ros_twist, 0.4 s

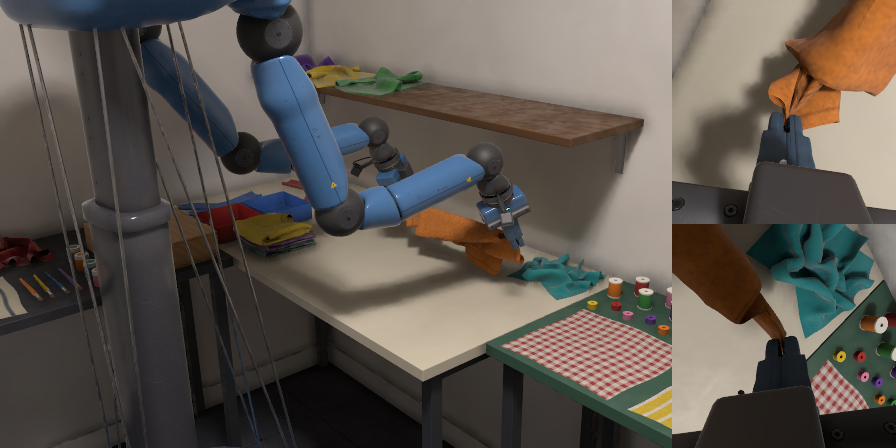R 562 -421 135, 44 -8 -89, 70 -59 40, 3. L 626 -65 134, 44 -9 -89, -87 -30 -40, 3. Base. Camera -813 -1255 766, 66 67 -34, 70 -72 -5

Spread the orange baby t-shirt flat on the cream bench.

right_twist: {linear: {x: 0.030, y: -0.006, z: -0.058}, angular: {x: -0.01, y: -0.03, z: 0.01}}
right_gripper: {position: 0.000}
left_twist: {linear: {x: 0.029, y: -0.006, z: -0.058}, angular: {x: 0.01, y: -0.03, z: 0.00}}
left_gripper: {position: 0.000}
cmd_vel: {linear: {x: 0.000, y: 0.000}, angular: {z: 0.000}}
